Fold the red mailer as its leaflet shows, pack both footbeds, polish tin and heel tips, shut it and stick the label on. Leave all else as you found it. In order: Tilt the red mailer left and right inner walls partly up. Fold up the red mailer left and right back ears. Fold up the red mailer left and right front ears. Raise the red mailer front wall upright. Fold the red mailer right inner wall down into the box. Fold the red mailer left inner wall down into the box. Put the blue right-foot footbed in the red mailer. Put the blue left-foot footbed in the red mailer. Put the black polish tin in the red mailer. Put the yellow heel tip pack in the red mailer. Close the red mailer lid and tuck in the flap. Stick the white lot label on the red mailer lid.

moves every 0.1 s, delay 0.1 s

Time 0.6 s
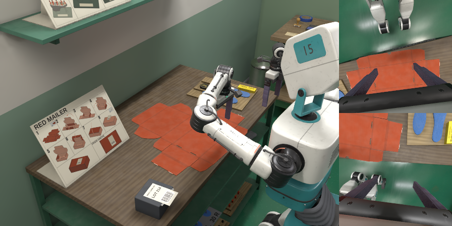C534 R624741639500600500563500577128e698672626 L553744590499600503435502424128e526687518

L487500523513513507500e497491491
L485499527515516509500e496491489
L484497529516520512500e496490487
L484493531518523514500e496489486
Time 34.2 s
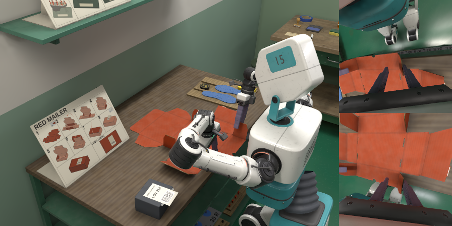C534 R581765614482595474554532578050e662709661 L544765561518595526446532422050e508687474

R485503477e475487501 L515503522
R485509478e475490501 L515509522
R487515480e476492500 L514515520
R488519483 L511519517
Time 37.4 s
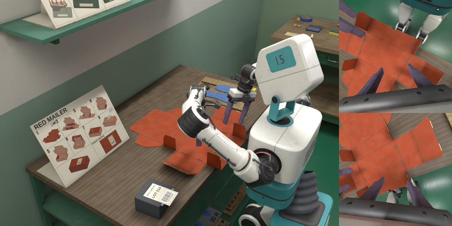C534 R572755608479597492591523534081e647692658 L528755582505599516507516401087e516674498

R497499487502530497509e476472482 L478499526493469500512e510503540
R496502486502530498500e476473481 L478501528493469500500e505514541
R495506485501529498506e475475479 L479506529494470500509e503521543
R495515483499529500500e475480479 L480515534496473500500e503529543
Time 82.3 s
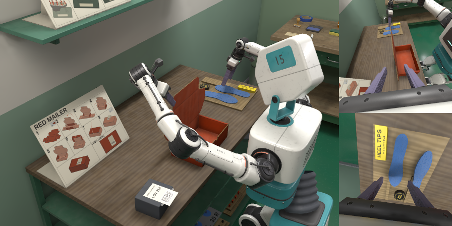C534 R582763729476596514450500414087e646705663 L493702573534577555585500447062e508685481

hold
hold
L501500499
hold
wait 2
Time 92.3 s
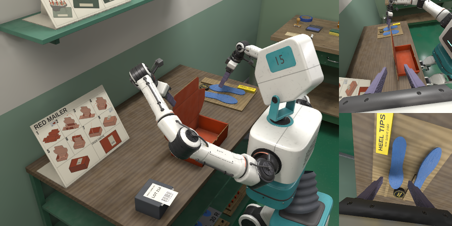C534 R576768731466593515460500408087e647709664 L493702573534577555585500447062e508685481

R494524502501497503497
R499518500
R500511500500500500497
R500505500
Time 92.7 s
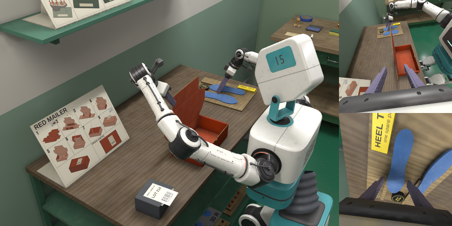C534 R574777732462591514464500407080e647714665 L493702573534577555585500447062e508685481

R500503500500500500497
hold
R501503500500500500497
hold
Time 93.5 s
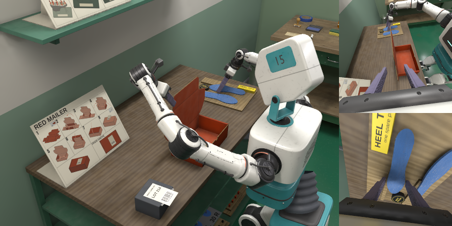C534 R574777733461591515464500407070e647714665 L493702572534577555585500447062e508685481

R500503499499500499497
hold
R499503498499499500497
hold
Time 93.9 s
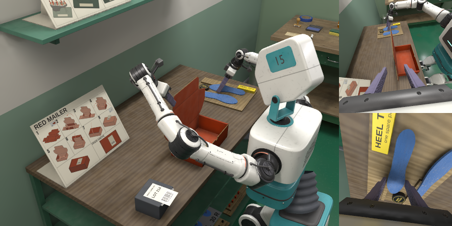C534 R574777733461591515464500407064e647714665 L493702572534577555585500447062e508685481

hold
R500503499
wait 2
R500503498499500499497
R500503498499500499497
R500503498499500500497
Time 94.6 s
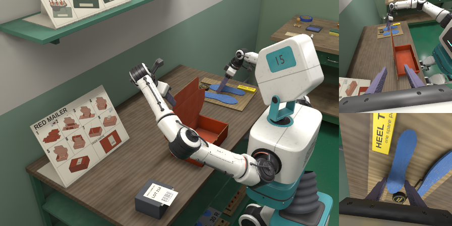C534 R574777733461591515464500407064e647714665 L493702572534577555585500447062e508685481

hold
R500503499499499499497
hold
hold
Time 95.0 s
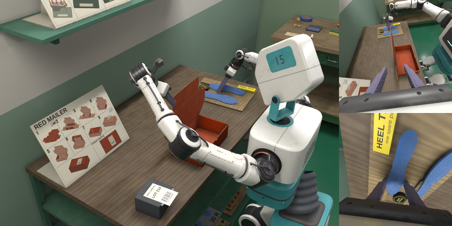C534 R574777733461591515464500407060e647714665 L494702572534577555585500447062e508685481

hold
R500497498
R500490498
R499476499
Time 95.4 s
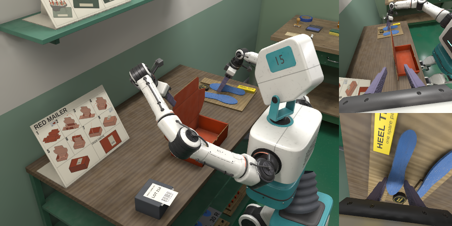C534 R574776733462591514464500407060e647714665 L493702573534577555585500447062e508685481

R500464500e497484496
R500456500
R500452500
R500460499
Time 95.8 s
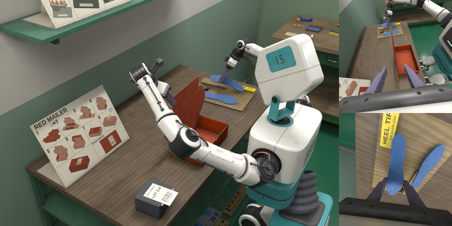C534 R574760732462591514465500406060e645708664 L493702573534577555585500447062e508685481

R500471499
R500486500
R500496501
R500500501
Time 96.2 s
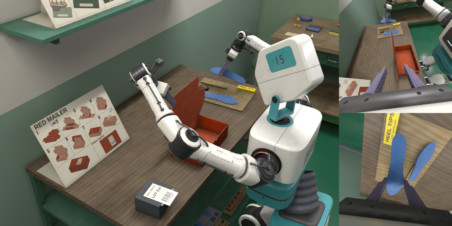C534 R574749732462591514464500407060e642703663 L493702573534577555585500447062e508685481

hold
R501500499500501500517
R510502496499505497500
R520507492497508494529
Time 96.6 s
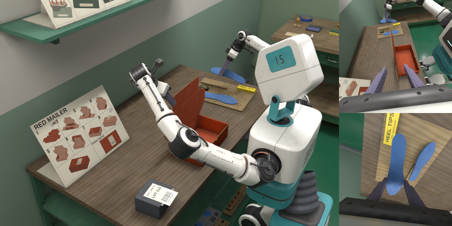C534 R574749732463592514463500407060e642703663 L493702573534577555585500447062e508685481

R521521492496510492500
R516533495496510492500
R508532498497507495500
R500521500499503498500
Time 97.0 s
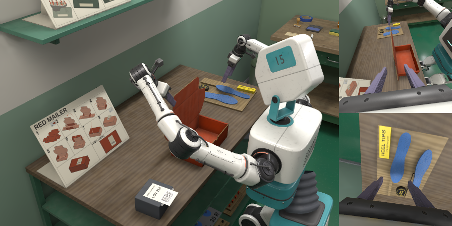C534 R582759729475596514450500413089e647705663 L493702573534577555585500447062e508685481

R499510501
R499503501
hold
hold
R502503498499501494500
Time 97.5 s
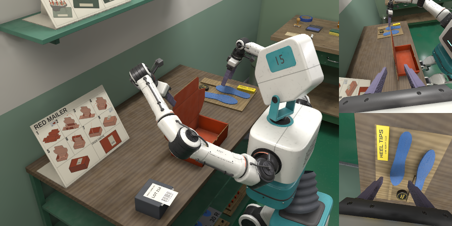C534 R582763729476596514449500414089e647706663 L493702573534577555585500447062e508685481

R504507496498503488497
R504514493498504482500
R506520492497505479500
R505524494498504485497
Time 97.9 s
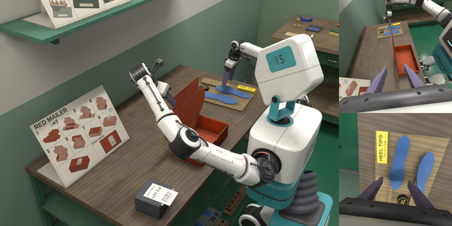C534 R583766728491599512446506416085e638705663 L493702573534577555585500447062e508685481

R502525497499501493500
R501520500500500498497
R499512500
R500505500500500500497
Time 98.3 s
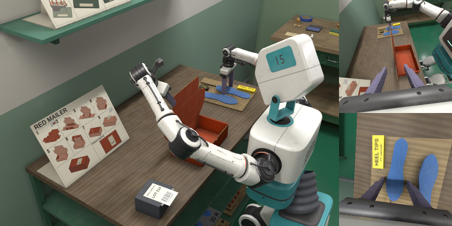C534 R584776726506599510445512417079e629709663 L494702573534577555585500447062e508685481

hold
R500505501500500500497
hold
R501504502501500500497
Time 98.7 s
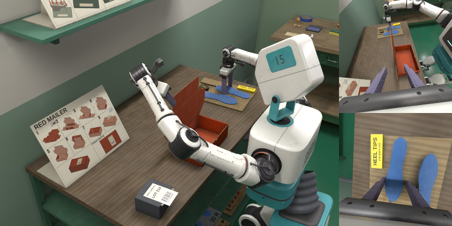C534 R584777726506599509445511417073e629709663 L493702572534577555585500447062e508685481

hold
R502504503501500499497
hold
R501504502501500499497
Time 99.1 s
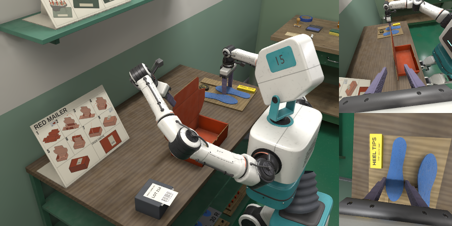C534 R584777726505599509445510417068e629709663 L493702572534576555585500447062e508685481

hold
hold
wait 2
R501503502501500499497
hold
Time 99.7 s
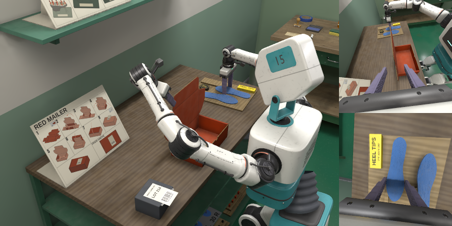C534 R584777726506599509445510417065e629709663 L493702572534576555585500447062e508685481

R502503503502500500497
hold
R502504503501500499497
hold
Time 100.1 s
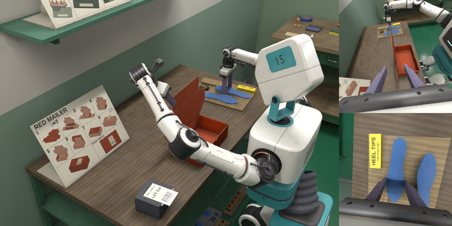C534 R584777726505599509445511417063e630709663 L493702572534576555585500447062e508685481

hold
R502498502
R502491502
R500477502
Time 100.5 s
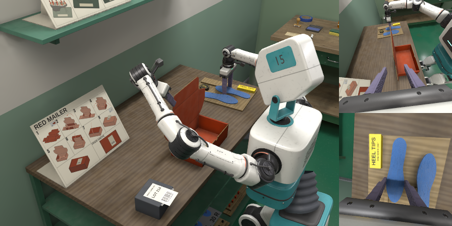C534 R584777726506599509445511417063e629709663 L493702573534577555585500447062e508685481

R499464501
R500454500
R500452499
R500459499
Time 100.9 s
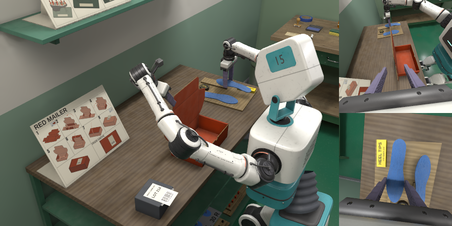C534 R584763726506599510445511417063e626704661 L493702573534577555585500447062e508685481

R500471500
R501486501
hold
R500500500
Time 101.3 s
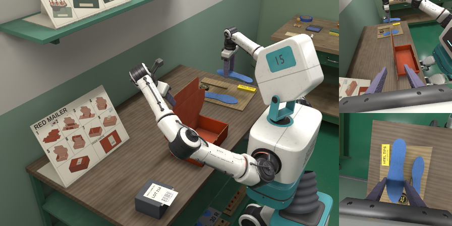C534 R584749726506599510445511417063e619700658 L493702573534577555585500447062e508685481

hold
R500500499
R499497494500498500500
R498493485500495500500
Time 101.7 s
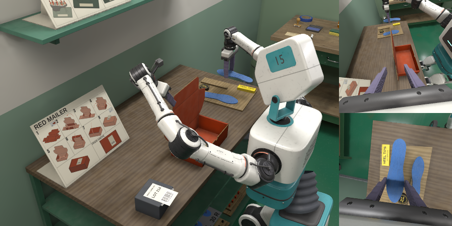C534 R584749726506599510445512417063e620700658 L493702573534577555585500447062e508685481

R496487471499490500500
R495483460498484499500
R494484452497479499500
R493487448497476499500
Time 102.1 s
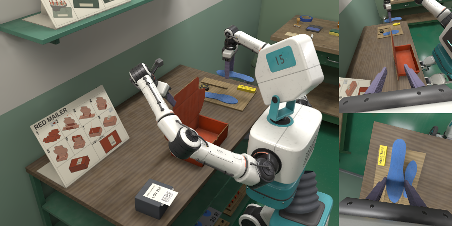C534 R583744715506599510458511410063e633695659 L493702573534577555585500447062e508685481

R492492448497474500500
R491497448496472500500
R492499449496471499500e513498499
R492500450496470499500e509497498
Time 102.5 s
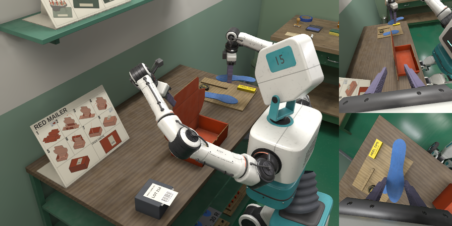C534 R579741693503600508495509400063e644694659 L493702573534577555585500447062e508685481

R492500450496470499500
R492500450496471500500
R492500450496471500500
R491500450497471499500
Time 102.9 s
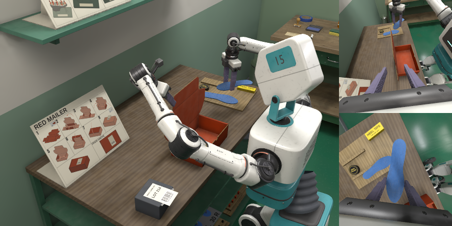C534 R575741671501600505538505408063e647693658 L493702573534577555585500447062e508685481

R487501448497473499500e489492497
R484501448497476500500e484489495
R480501449497483500500
R476502451498489500500
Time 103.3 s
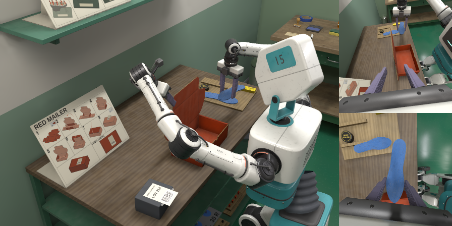C534 R570741649500600502572502430063e643690657 L493702573534577555585500447062e508685481

R473503453499493500500
R471502454499496500500e465486486
R471502454499498500500e464486483
R471502454499498501500e464488482
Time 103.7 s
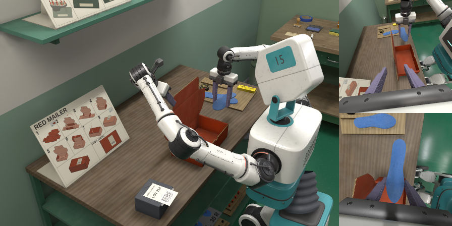C534 R559742629500600501580500439063e629684653 L493702573534577554585500447062e508685481

R471503454499497501500e463491480
R470503455499497501500e463492477
R470503455499497501500e463494474
R471505455499497500500e464497473
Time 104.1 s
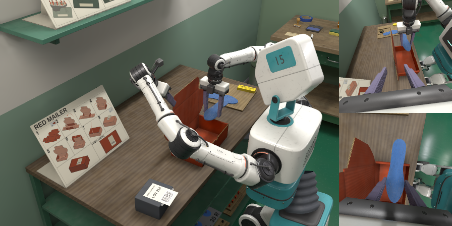C534 R546743609500600501582500443063e612680644 L493702573534577554585500447062e508685481

R474514458
R477525464500498501500
R484539477
R492548490
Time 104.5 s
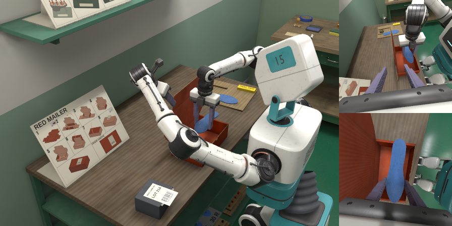C534 R534749591500600500584500446063e596680632 L493702573534577555585500447062e508685481

R498550498
R500546500e493515505
R500537500
R500528500
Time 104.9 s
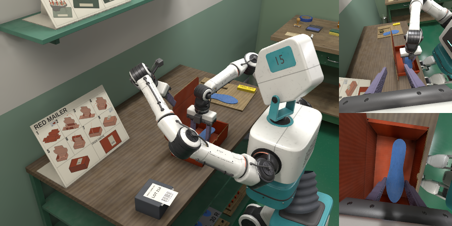C534 R532770588500600500584500446063e591688633 L493702573534577555585500447062e508685481

R500519500
R500512501500500500511
R500505500
hold
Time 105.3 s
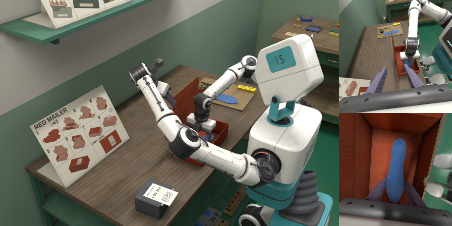C534 R532779588500600500584500446063e589692634 L493702573534577555585500447062e508685481

hold
hold
hold
hold
hold
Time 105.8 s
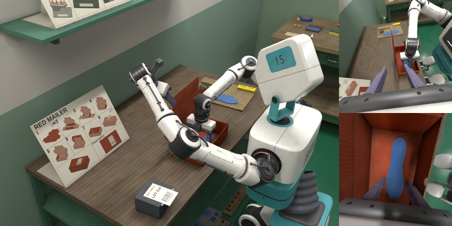C534 R532779588500600500584500446074e589692634 L493702573534577555585500447062e508685481

R500489500
R500476501
R500462501
R502454502
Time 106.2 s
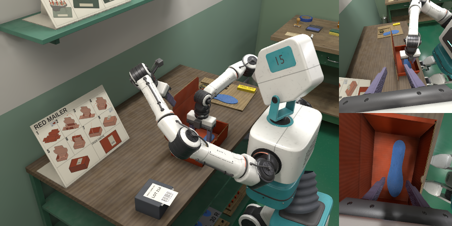C534 R532772588500600500584500446074e590690634 L493702573534577555585500447062e508685481

R508453510500501500500e518480503
R514459521500502500503e525482510
R521472532500503500500e531490519
R525485540500504500504e535497525
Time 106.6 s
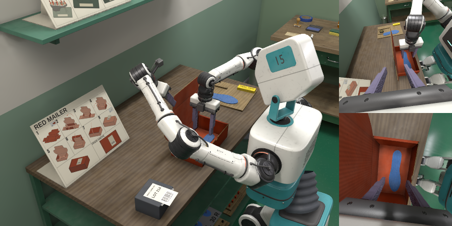C534 R536753595499600500583501444074e598682635 L493702573534577555585500447062e508685481

R528493543500504499500e537501527
R528495544500504499505e537504525
R528496544500505499500e538506522
R528495544500505499500
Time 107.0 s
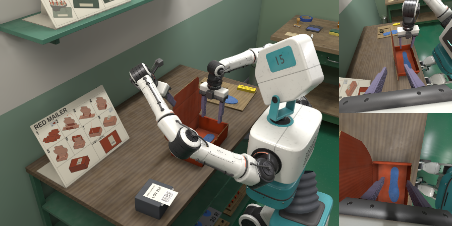C534 R548750613499600499579500439079e614682646 L493702573534576555585500447062e508685481

R529494544501504499500
R528495544501505500504
R526496545500508500500
R524498547500512499500e531510509
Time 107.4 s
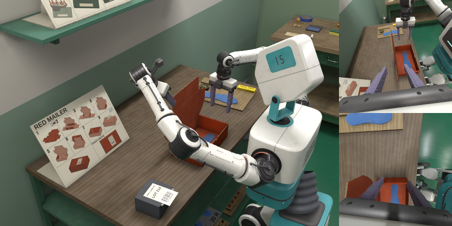C534 R561748632499600500574501433083e631687655 L493702573534576555585500447062e508685481

R520499548501518499500e526508506
R517500549501522499500e521508505
R515501550500526499500e517509504
R514502551500528500504e513508503
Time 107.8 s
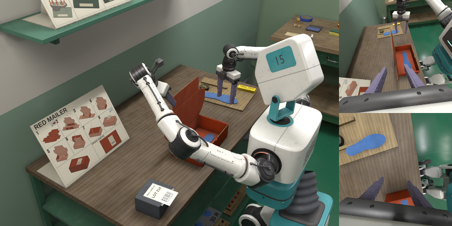C534 R570747653499600499552500415083e643691658 L493702573534577555585500447062e508685481

R513502551501529500500
R513502550501529500505
R513503550501529499500
R513504551500529499500
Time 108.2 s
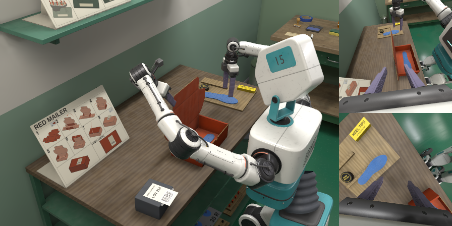C534 R576748675499600499511499401088e648695659 L493702573534577555585500447062e508685481

R511507550500529500500
R509512548501529500500e493502501
R503524538501526500500
R497533526501522500503
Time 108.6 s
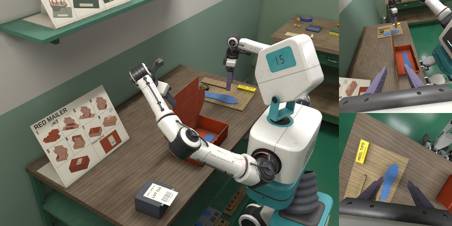C534 R581753696499600499468499405088e646697660 L493702573534577555585500447062e508685481

R495531514501515500500
R495521506501507500500
R497510501501503500500
R498503500501501500503
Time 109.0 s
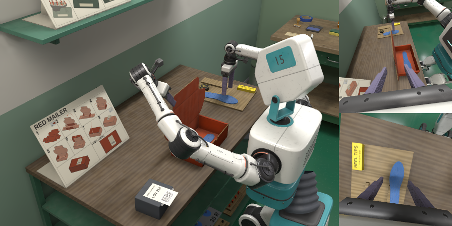C534 R579764702500600499450499413088e643701662 L493702573534577555585500447062e508685481

R499500500501500500503
hold
hold
hold
hold
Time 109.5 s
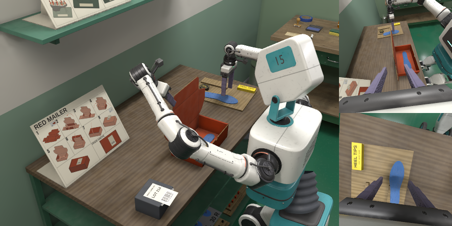C534 R579764702500600500450500414091e643701662 L493702573534577555585500447062e508685481

R500509498499498500497
R500519497499497500497e505512503
R500528497500497500497
R500530497
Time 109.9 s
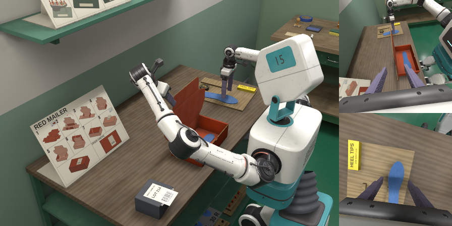C534 R579770701500600500452500412085e643703662 L493702573534577555585500447062e508685481

R500524498500499500497
R500515499
R500506500500499501496
hold
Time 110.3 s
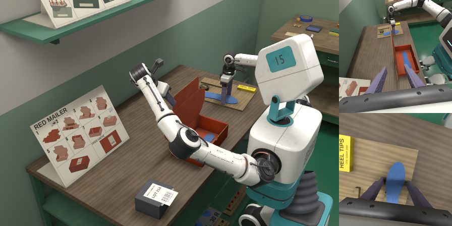C534 R579778700500600500454500411078e644707663 L493702572534577555585500447062e508685481

hold
R500503500499500500497
R500503500499500500497
R500503499500500500497
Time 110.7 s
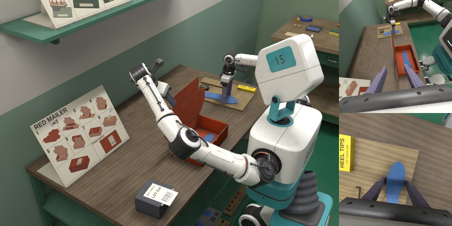C534 R579778700500600500454500411075e645707663 L493702572534577555585500447062e508685481

hold
R500503500499500500497
hold
R500503500500500500497
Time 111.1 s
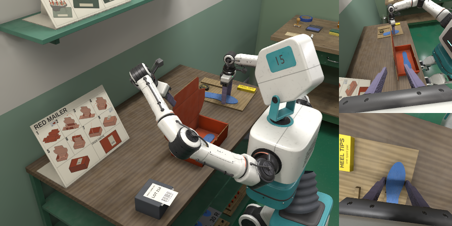C534 R579778700500600500454500411071e644707663 L493702572534577555585500447062e508685481

hold
R501503500500500500497
hold
hold
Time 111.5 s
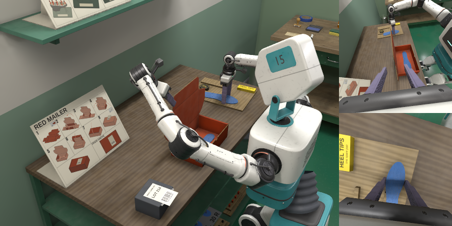C534 R579778700500600500454500411066e644707663 L493702572534577555585500447062e508685481

hold
R501503500499500500497
hold
R500503500500500500497
hold
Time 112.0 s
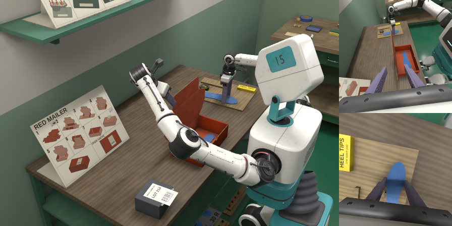C534 R579778700500600500454500411061e645707664 L493702572534577555585500447062e508685481

hold
hold
R501497500
R501490500
